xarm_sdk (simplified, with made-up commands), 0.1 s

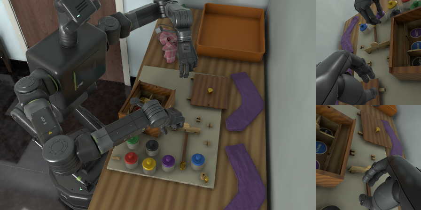R 510 -3 110, 0 -1 -100, 12 99 -1, 22, tips 14 28 124, 23 65 125, 6 65 126, -10 41 66, -21 39 59. L 424 252 160, 1 -1 -100, -67 74 -1, 16, tips 15 -32 124, 24 -63 125, 6 -62 125, -10 -40 66, -21 -39 59. Camera 867 -646 1074, -35 56 -75, 85 53 0
right.set_servo_cartesian([509.6, -3.5, 109.8, -179.6, -0.1, 173.0])
right.set_gripper_position(195)
right.move_thumb(14.5, 28.3, 124.4)
right.move_index(23.4, 65.3, 125.0)
right.move_middle(6.5, 65.3, 125.6)
right.move_ring(-10.2, 40.7, 66.3)
right.move_little(-21.1, 38.9, 59.4)
left.set_servo_cartesian([423.7, 252.2, 159.7, -179.4, 0.1, -137.8])
left.set_gripper_position(140)
left.move_thumb(15.0, -31.6, 124.4)
left.move_index(23.8, -62.5, 125.2)
left.move_middle(6.2, -62.3, 125.5)
left.move_ring(-9.9, -40.0, 65.5)
left.move_little(-21.1, -39.0, 59.3)

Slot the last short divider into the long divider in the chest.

right.set_servo_cartesian([520.2, 29.7, 102.6, -179.8, 0.2, 183.0])
right.set_gripper_position(193)
right.move_thumb(14.6, 28.2, 124.3)
right.move_index(23.4, 65.4, 125.0)
right.move_middle(6.4, 64.9, 125.6)
right.move_little(-20.7, 39.0, 59.5)
left.set_servo_cartesian([431.3, 263.7, 162.3, -179.9, 0.1, -134.8])
left.set_gripper_position(146)
left.move_thumb(15.1, -32.1, 124.5)
left.move_index(23.8, -63.1, 125.2)
left.move_middle(6.3, -62.4, 125.4)
left.move_ring(-10.0, -40.2, 65.1)
left.move_little(-20.7, -39.0, 59.4)
